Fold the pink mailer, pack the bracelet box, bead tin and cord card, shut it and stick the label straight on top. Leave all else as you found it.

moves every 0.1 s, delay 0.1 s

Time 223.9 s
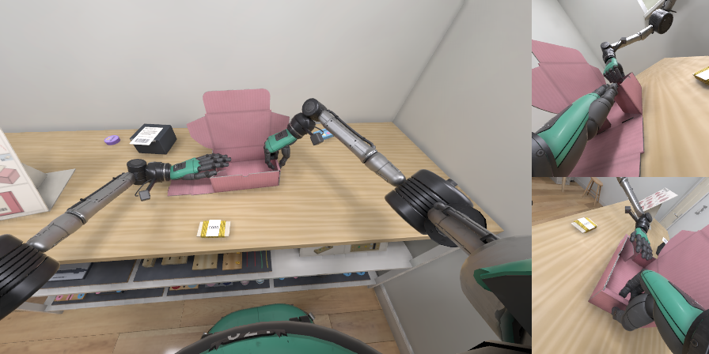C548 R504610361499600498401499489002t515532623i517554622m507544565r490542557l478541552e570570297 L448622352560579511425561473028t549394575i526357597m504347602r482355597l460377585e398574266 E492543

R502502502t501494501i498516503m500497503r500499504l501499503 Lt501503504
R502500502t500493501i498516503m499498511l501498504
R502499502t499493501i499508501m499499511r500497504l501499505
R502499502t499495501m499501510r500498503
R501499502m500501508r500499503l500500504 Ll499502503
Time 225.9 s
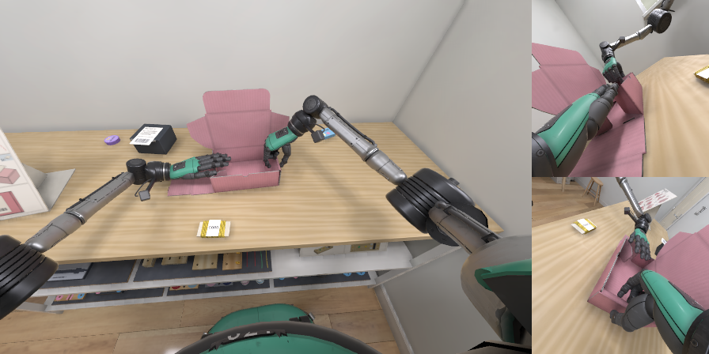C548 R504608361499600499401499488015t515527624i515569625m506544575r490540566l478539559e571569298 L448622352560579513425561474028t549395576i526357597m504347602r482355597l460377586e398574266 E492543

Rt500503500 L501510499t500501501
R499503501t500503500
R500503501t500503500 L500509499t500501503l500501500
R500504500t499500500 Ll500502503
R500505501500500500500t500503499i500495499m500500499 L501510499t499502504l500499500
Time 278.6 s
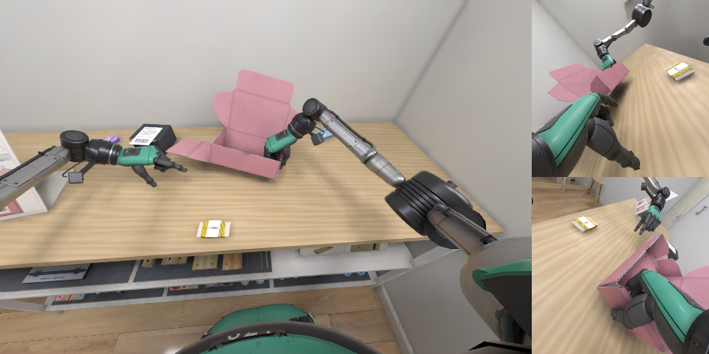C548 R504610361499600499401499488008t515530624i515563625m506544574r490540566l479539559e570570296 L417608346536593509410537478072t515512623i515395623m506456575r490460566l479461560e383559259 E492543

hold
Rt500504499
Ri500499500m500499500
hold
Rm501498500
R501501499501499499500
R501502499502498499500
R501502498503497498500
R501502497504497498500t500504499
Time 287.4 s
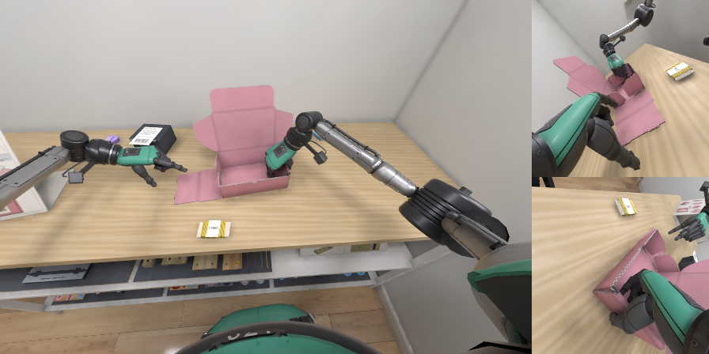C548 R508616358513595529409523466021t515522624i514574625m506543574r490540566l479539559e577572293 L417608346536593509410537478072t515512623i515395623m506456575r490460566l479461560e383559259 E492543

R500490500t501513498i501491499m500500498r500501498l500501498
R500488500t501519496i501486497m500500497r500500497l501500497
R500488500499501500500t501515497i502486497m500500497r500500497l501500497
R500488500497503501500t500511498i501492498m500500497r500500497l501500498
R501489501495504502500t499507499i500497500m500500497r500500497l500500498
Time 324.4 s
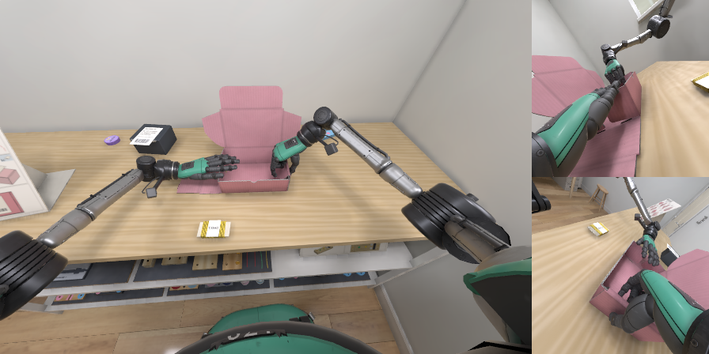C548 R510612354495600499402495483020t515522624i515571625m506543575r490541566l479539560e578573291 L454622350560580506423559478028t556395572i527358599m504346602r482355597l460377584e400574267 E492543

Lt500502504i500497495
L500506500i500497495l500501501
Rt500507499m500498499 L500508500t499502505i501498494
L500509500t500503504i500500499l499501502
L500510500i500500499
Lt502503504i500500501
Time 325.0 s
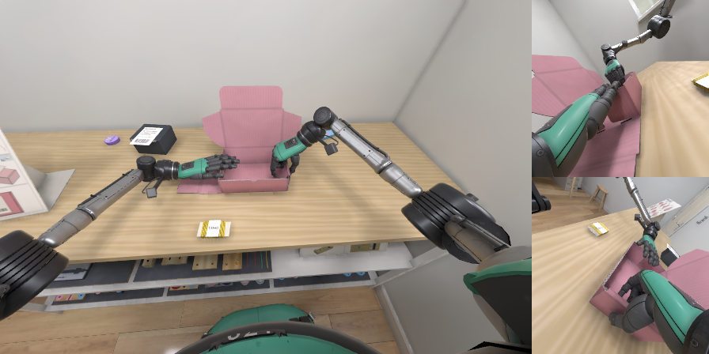C548 R510612354495600499402495483019t515522624i515571625m507543575r490541566l479539560e578573292 L454622350560580505423560478029t555395573i527356596m504346602r482355597l461376584e400574268 E492543

L500511499t500503505l499502502
Rm500499499 Lt499503505l499503503
Ll499503504
L500512499t503504504
Lt504504504l498503502
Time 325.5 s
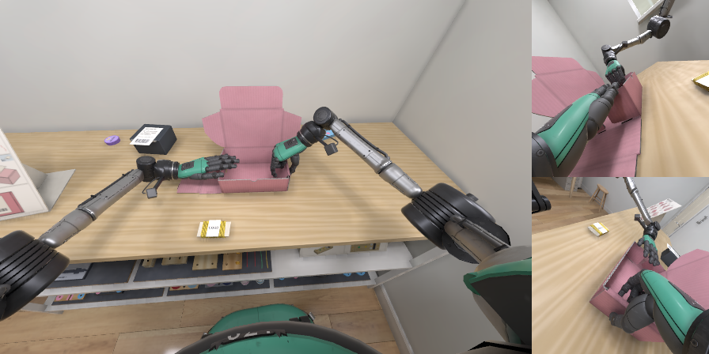C548 R510612354495600499402495483019t515523624i515571625m506543574r490541566l479539560e578573292 L454621351560580507423560479029t552395574i527356597m504346602r482355597l461376584e400574268 E492543

hold
Lt504504505
Lt504504504l497503502
Rt500507500m499499499 Lt504504504l497504503
Lt504504504l497503502
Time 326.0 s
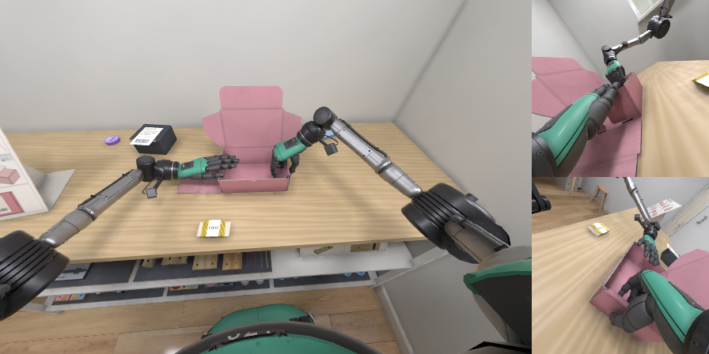C548 R510612354495600499402495483019t515523624i515571625m506544574r490541566l479539560e578573292 L454621351560579507423560479029t553395574i527356597m504346602r482355597l461376585e400574268 E492543

Lt503504504l497504502
Rt501507499 Lt503504504l497502500
Rt501506499 Lt504504504l497501499
L500512499499500502500l498501499
Rm501498499 L500511501502500502500l498500498
L500511502503500502500l498500498
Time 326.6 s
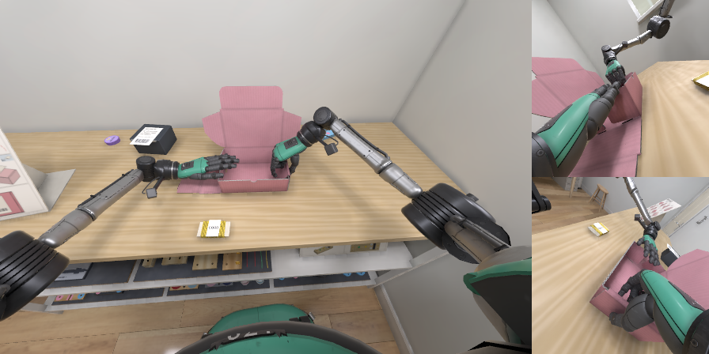C548 R510612354495600499402495483019t515523625i515571625m506544574r490541566l479539560e578573292 L454621351560579507423560479030t555396574i527356597m504346602r482355597l459377585e400574268 E492543

L500510502504500502500l498499497
L500510502503500503500l498498495
Rt501506498 L500510503502500502500l498497494
Rm500499498 L500510504502500502500l499497493
Rt501505498 L500510504t505506506l500497493
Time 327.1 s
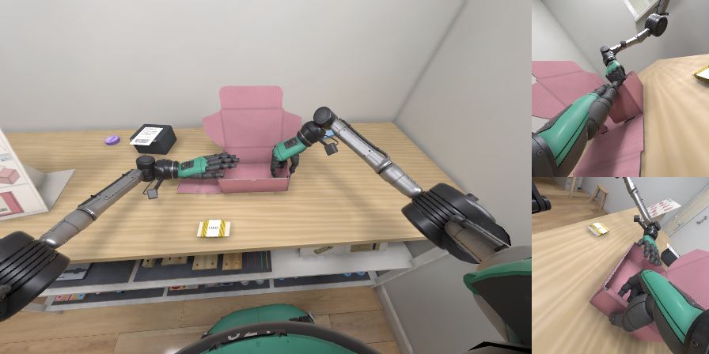C548 R510612354495600499402495483019t515522625i515571625m506543574r490541566l479539560e578573292 L454621352560579511423561482029t554395573i527356597m504346602r482355597l458376584e401575268 E492543

L500510504l501499497
Rt501506499 L500510504l502501502
Ll502502505
Rm500498500 Ll501502504
Lt504506507l501502504
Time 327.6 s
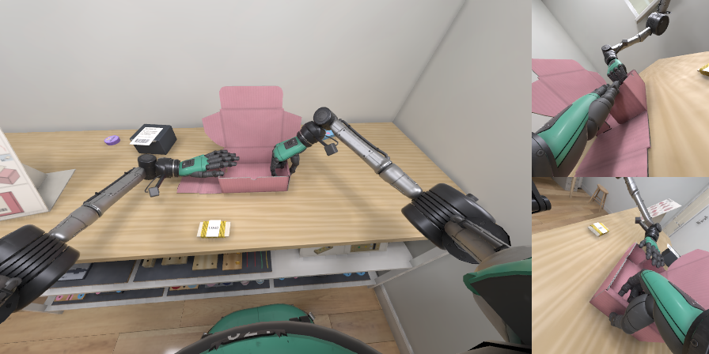C548 R510613354495600499402495483020t515522624i515571625m506544574r490541566l479539560e578573292 L454622355560579512423561482029t556396573i527356597m504346602r482355597l459375581e403574270 E492543

Lt503506507
Lt503506507
R501502501500501500500 Lt503506507l500502502
R501499502500503500500 Lt503506507l500503503
R500496502500505500500 Ll500502502
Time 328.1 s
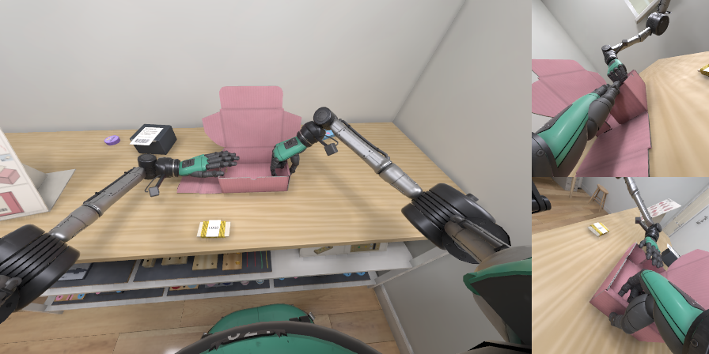C548 R510612354495600499402495483020t515522624i515571625m506543574r490541566l479539560e578573292 L454621355560579512423561482030t556396574i527356597m504346602r482355597l460377585e403574270 E492543

R500494503500506499500t501507500m500499499 Ll500500499
R499492503499506499500 Lt502505507l500499498
R499492503499506499500
R498492504500505499500t500505499
R498493504500505499500 L500511500
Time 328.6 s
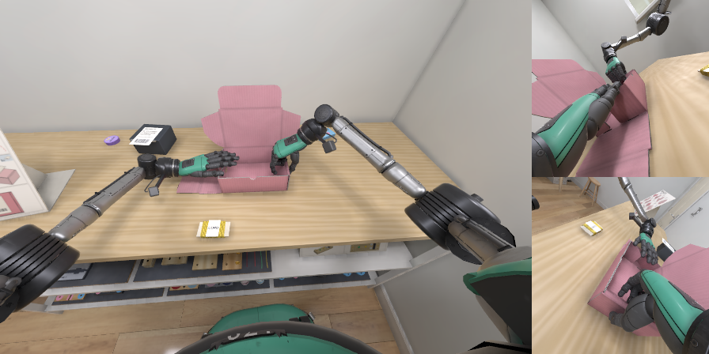C548 R510610355497600499400497492018t516524625i515571625m506543574r490541566l479539560e579572291 L454621355560579512423561482030t556396574i527356597m504346602r482355597l460378585e403574270 E492543

R498493503500505499500t499505499
Rt499504499m500501500
Lt502506507
hold
Rt499503499 Lt501506507
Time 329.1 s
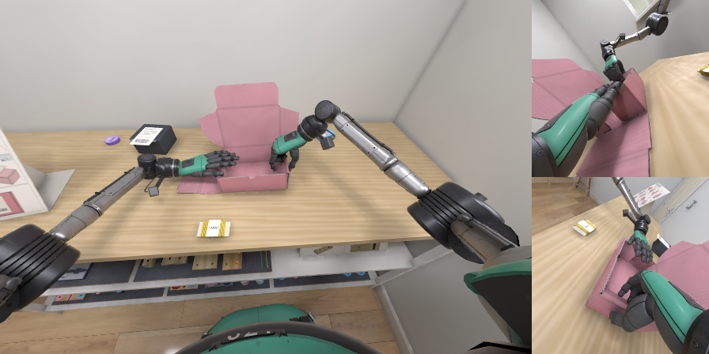C548 R509607355498600500400498498018t515524625i515571625m506543574r490541566l479539560e580572291 L454621355560579512423561483030t556396574i527356597m504346602r482355597l460377585e403574270 E492543

hold
Lt503506506
Rt499502499 Lt505506506
Lt506506506
Lt506507506
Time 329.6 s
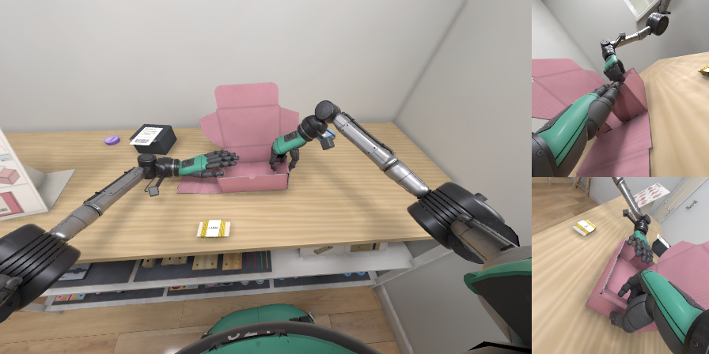C548 R509607355498600500400498498018t515524624i515571625m506543574r490541566l479539560e580572291 L454621355560579512423561482031t556397574i527356597m504346602r482355597l460377585e403574270 E492543

R498500501 Lt504506506
R496500501t500502500 Lt502505506
R495500501
R494501501 Lt496503507
R494501501 Lt496503507
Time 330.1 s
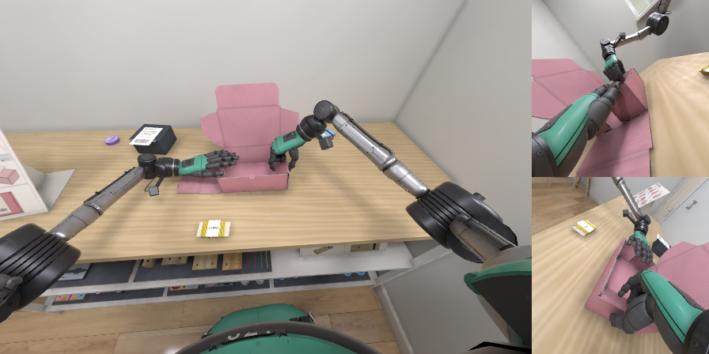C548 R509607355498600500400498498021t514521624i515571625m506543574r490541566l479539560e580572292 L454621355560579511423561482031t556397574i527356597m504346602r482355597l460377585e403574270 E492543

R500500501t501506499 L499501501500500500500t499504506
Rt501508499 Lt498503506
Rt501509499 Lt498503505
Rt501508499 Lt498502505
Lt497502504
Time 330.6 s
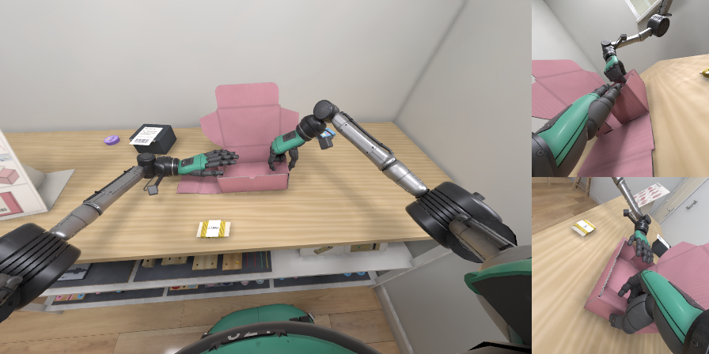C548 R508607355498600500400498498022t514520624i515572625m506543574r490541566l479539560e580572291 L454620355561579511423562482032t555398578i527356597m504346602r482355597l460377585e404574270 E492543

L500504500t497501503
Rt502508499 Lt495500502
Rt502506499i501497500 Lt497500501
R500502500t501509499i501493499m500500499r500500498l500501498 Lt497500501
R501502500t501513498i501488498m500500497r500500497l500500497 Lt498500500
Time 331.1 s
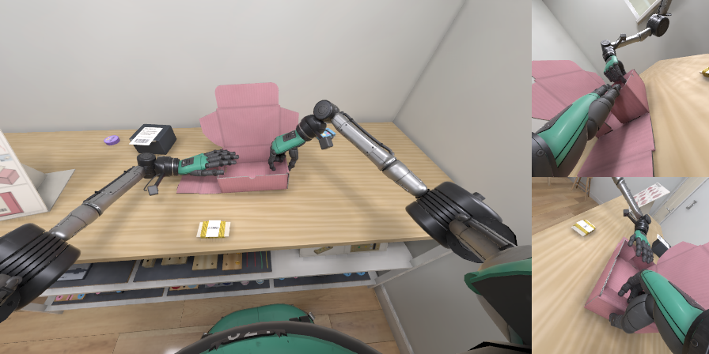C548 R509607355498600500400498498021t515521625i515571625m506543574r490541566l479539560e580572291 L454620355561579511423562482031t552398578i527356597m504346602r482355597l460377585e403574270 E492543

R502503500t501515497i501488497l501500497 Lt499500500
R502502500500500501500t501515497i501489498m500500497r500500497l501500497
R502503500500500502500t501515497m500500497r500500497 Lt501500500
R503502501500500503500m500500497l500500498 Lt501499499
R503502501500500503500m500500497r500500497l500500498
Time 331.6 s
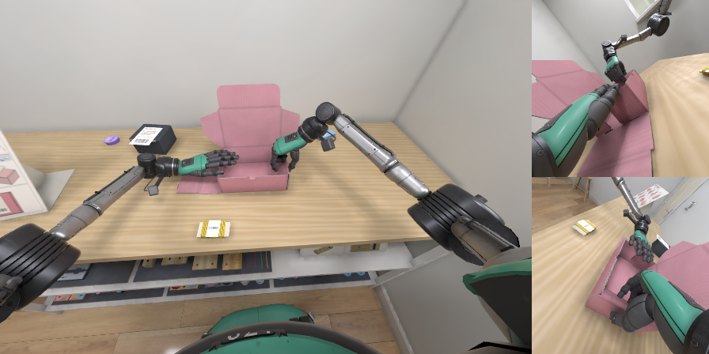C548 R510608355496600500400496498015t515525624i515567625m507543569r490540561l479539555e580572290 L454621355560579511423561482030t552397576i527356597m504346602r482355597l460377585e403574270 E492543

R503501500500500504500m500500497l500501498 Lt499499499
R503502500500500504500t501512497i501489497m500500497r500501497l500501498 Lt499499499
R503502500500500504500
R503501501500500504500i502489497m500501498r500501498l500501498 Lt499500500
R504501500500500505500
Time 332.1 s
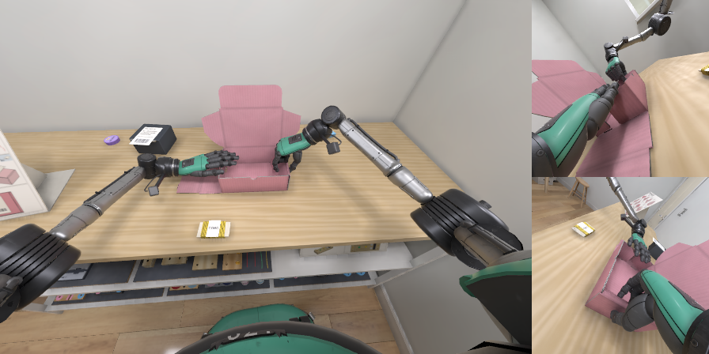C548 R511609355489599500401489498013t514527624i515567625m507543565r490541558l479540553e582574288 L454621355560579511423561482028t552395574i527356597m504346602r482355597l460377585e404574270 E492543

R504501500500500505500
R503501500500500505500m500501499r499501499l500501499
hold
Rt501512497i501487497 Lt500500501
hold
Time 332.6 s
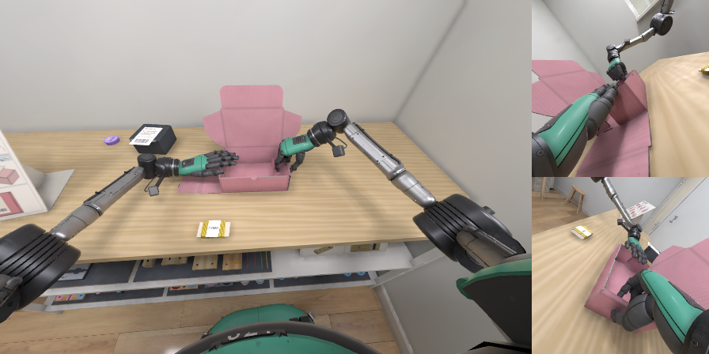C548 R512609355482598500402482498013t515528624i516567625m507545563r490542556l478542551e583575287 L454621355560579511423561482028t551395574i527356597m504346602r482355597l460377585e404574270 E492543

hold
Lt500501501
Lt499501501
hold
L500498500498500500500t498500501
L500495499495500501500
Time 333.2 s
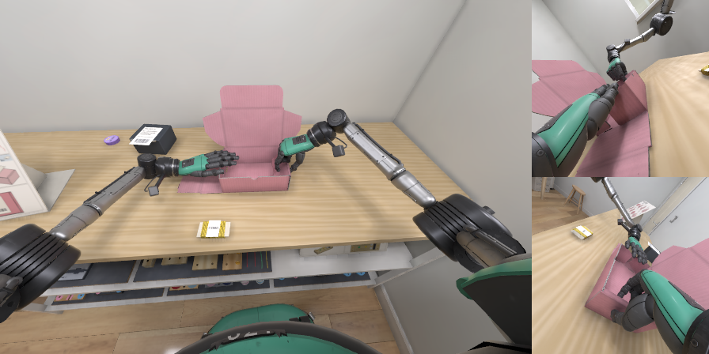C548 R512609355482598500402482498013t515528624i515567625m507545563r490542556l478542551e583575287 L454621355560579511423561482028t550395574i527356597m504346602r482355597l460377585e404574270 E492543

L500492499494500501500
L501491500493500501500
L502492502494500500500t504500500
L502492503494500500500t505501500
L502495503495500500500t506501500
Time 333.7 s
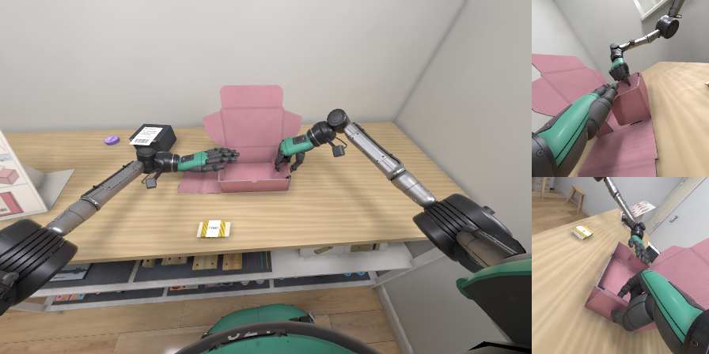C548 R512609355482598500402482498013t514528624i515567625m507545563r490542556l478542551e583575287 L454618354559580503422558476029t551395575i527356597m504346602r482355597l460377585e403572271 E492543

L501497502495500500500
L501501501
L501503500t497499500
L501505499t496498500
L500505498t497499500
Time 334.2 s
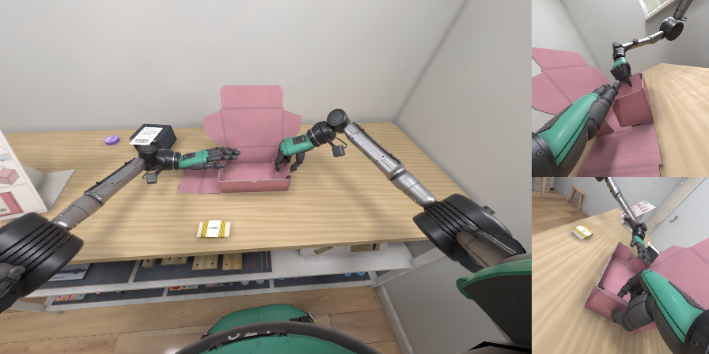C548 R512609355482598500402482498013t514528624i515567625m507545563r490542556l478542551e583575287 L455618355559580498422557472029t555396575i527356597m504346602r482355597l460377585e405571273 E492543

L500504497t501500500
L500502496t499500500
L500502495t500500499
L500501496t500500499
L500502496501500500500t499499500
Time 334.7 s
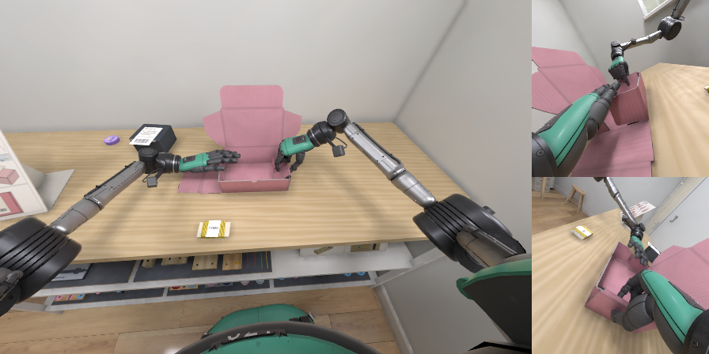C548 R512609355482598500402482498013t514528624i515567625m507545563r490542556l478542551e583575287 L455619353559580499422557473030t555396574i527356597m504346602r482355597l460377585e404572272 E492543

L500503498502500500500t501500500l500501501
L500504499504500500500t498499500
L501504501507500500500t501501500
L500504501506500500500l500500501
hold
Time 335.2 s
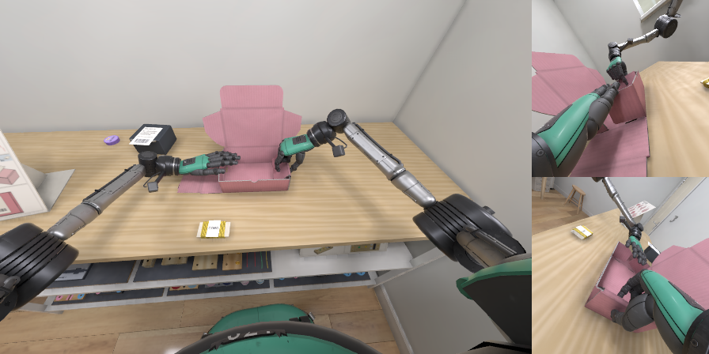C548 R512609355482598500402482498013t514528624i515567625m507545563r490542556l478542551e583575287 L455621353559580504422559477029t554395574i527356597m504346602r482355597l460378585e403573270 E492543

hold
Lt503501501
hold
L501504499t501501501l501501501
L501506499t500501501
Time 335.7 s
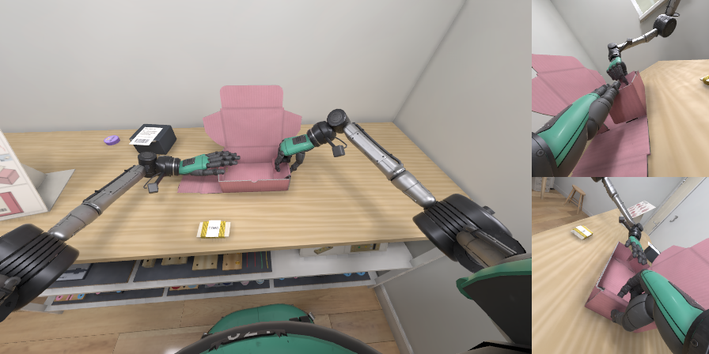C548 R512609355482598500402482498013t514528624i515567625m507545563r490542556l478542551e583575287 L455621353560580505423559477029t556396574i527356597m504346602r482355597l460377584e403574270 E492543

L501507499
L500508499t501501502l500501502
Lt500501502
Lt501502503
Lt503503503l500504504
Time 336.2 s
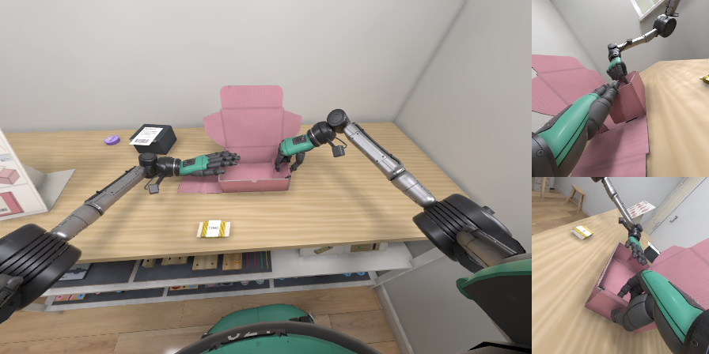C548 R512609356482598500402482498013t514528624i515567625m507545563r490542556l478542551e583575287 L455621354560580506423560478028t553395573i527356597m504346602r482355597l461374582e404574270 E492543

Ll500504505
Ll499504504
L500508499t504503503
L500509499l499502502
L500508500501500502500t504503503l499502502
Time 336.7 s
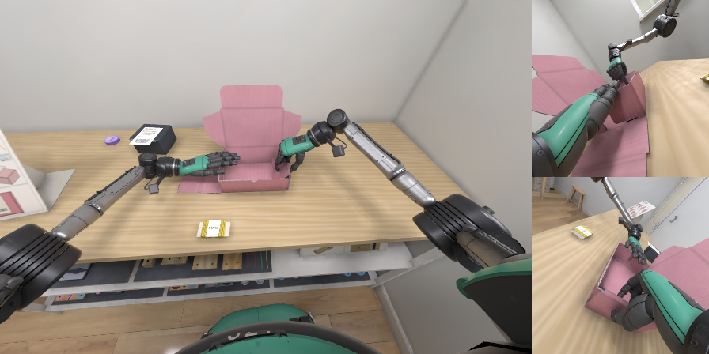C548 R512609356482598500402482498013t514528624i515567625m507545563r490542556l478542551e583575287 L455621354560580506423560478029t554395574i527356597m504346602r482355597l461377585e404574270 E492543

L500507502504500502500
L500507502505500502500t505504503l499503503
L500507503504500501500t505504504
L500507503503500501500
L500508503503500501500l499500501
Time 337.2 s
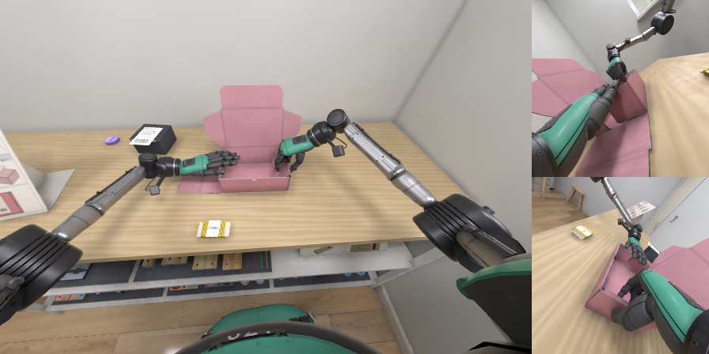C548 R512609355482598500402482498013t514528624i515567625m507545563r490542556l478542551e583575287 L454621355560579511423561481029t554395573i527356597m504346602r482355597l460379587e404574270 E492543

L501508503t505505504
L501508503t507505504l499500500
L500508503
Rt501511498i502486496r500501499 L500509503l500505505
L500510504t506505504l500501500
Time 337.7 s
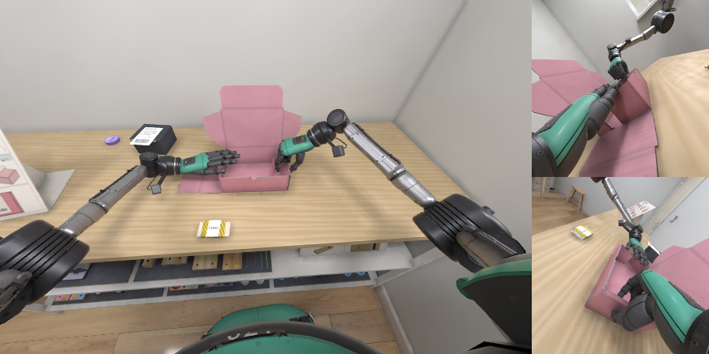C548 R512609356482598500402482498013t514528624i515567625m507545563r490542556l478542551e583575287 L454621357560579513423561483030t556396574i527356597m504346602r482355597l460378586e406574272 E492543

L501510503
L500510502
L500510501l499499498
Lt501503504l498499498
Ll498499497
Lt499503504l498499497
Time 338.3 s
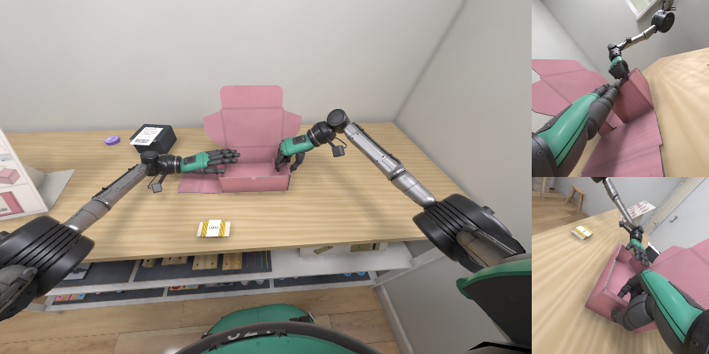C548 R512609356482598500402482498013t514528624i515566625m507545563r490543556l478542551e583575287 L454621359560579513423561483031t560398574i527356597m504346602r482355597l461378587e408573274 E492543

R501501501t503520494i504479493r500500501l501500501 Lt498502505l498500497
R502501501500500501500t504529488i505470487 L500509500
R502502501500500502500t504529488i506469487 L500508500t500503505l499500497
R502502501499500503500t503530488i504468486r500500499 L500507500t499503505l501500500
R502502501499500503500t502528489 Lt499503505l501500502
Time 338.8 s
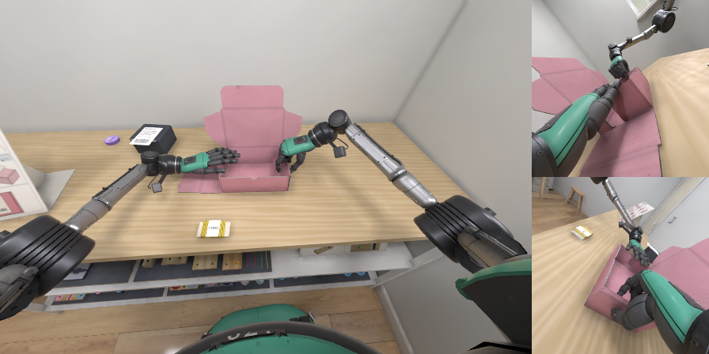C548 R512609355481598500402481498010t515530624i516566625m507545563r490543557l478542551e583575286 L454621358560579512423561483030t557396573i527356597m504346602r482355597l459378584e408573274 E492543

R502502503500500504500 Lt499504506l501500502
R502503503500500504500
R503503502500501504500 Lt499503506
R503503502500501504500 L501508500t500503505
R503504502500500504500
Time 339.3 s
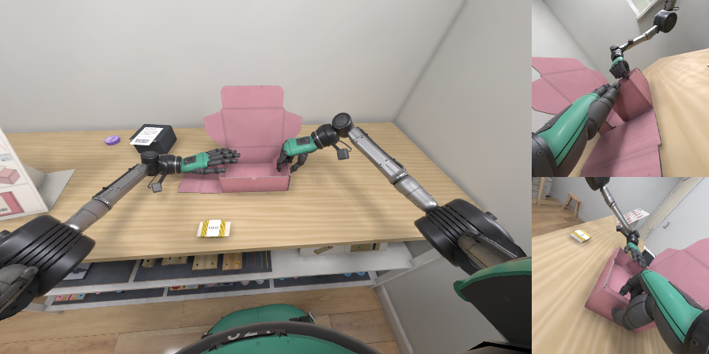C548 R513609355474597500403474499009t514532623i515566625m507545563r490543556l478542551e584577285 L454621358560579512423561482030t555396575i527356597m504346602r482355597l460378585e408573274 E492543

R502504502500500503500 L500509501t501503504
L500508501t501503504
Rt504526490i506466485l500500499 Lt500503505
Lt500503505
hold
Lt501503504
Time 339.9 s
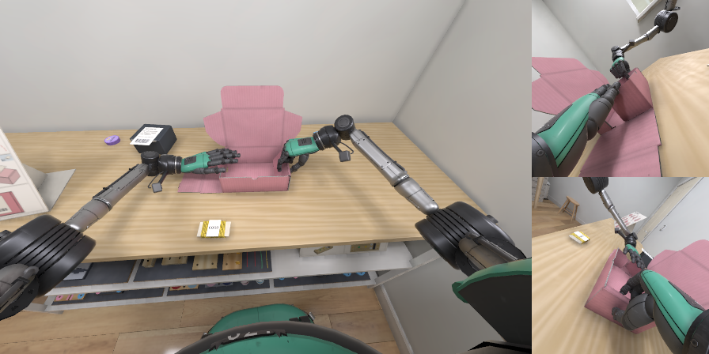C548 R513609356471596500404471499009t514532623i515567625m507545563r490543556l478542550e584577285 L455621359560579512423561482030t555396574i527356597m504346602r482355597l460378585e408573274 E492543

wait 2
R500502502499500498500t502518494i504475491
R498501502499500496500t501505498i501492498
R497500502500500494500t500499500i500501500
R496499502500500494500t500499500i500501500
R496498502500500494500t500499500i500502500
R495498502500500495500t500499500i500502500
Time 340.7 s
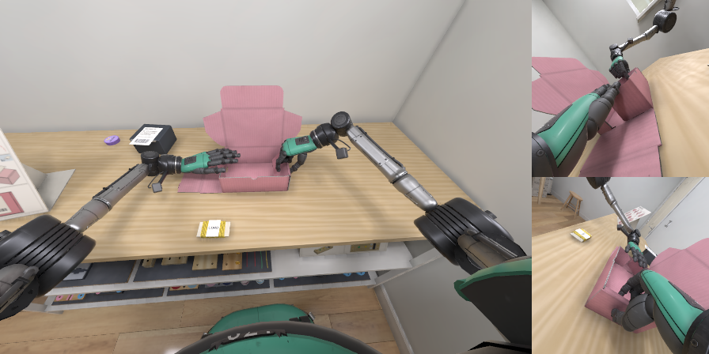C548 R512609355478598499403478498013t514529624i515569626m507545563r490543556l478542550e583576286 L454621358560579512423561482030t556396574i527356597m504346602r482355597l460378585e408573274 E492543

R496498501500500495500t500496500i500504500m500499502r500499502l500499501
R496498501500500495500t500495500i500504500m500499505r500499504l500499503
Rt500496500i500502500m500500506r500498508l501498506
Rt501497500m500500506r500499506l500499504
Ri500499500m500500506
